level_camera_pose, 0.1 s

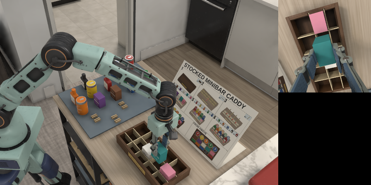R 98 879 652, 0 100 0, -81 -1 -59, 36. Base. Camera 1909, 1 67 74, 100 -2 0
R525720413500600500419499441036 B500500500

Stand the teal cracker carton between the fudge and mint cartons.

R524720413500600500419499441027
